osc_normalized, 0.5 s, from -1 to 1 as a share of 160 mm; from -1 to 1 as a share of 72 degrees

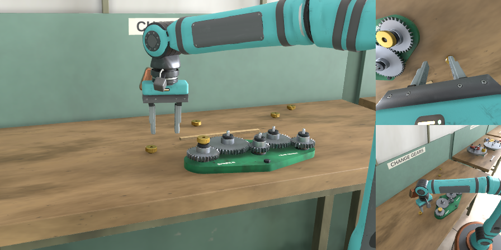R 556 192 76, 0 -1 -100, 37 93 -1, 50. Base. Camera -344 660 408, 82 -49 -30, -51 -86 2

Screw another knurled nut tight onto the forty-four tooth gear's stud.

[0.179, 0.091, -0.159, -0.005, -0.005, 0.358, 0.10, 0.000, 0.000, 0.000]
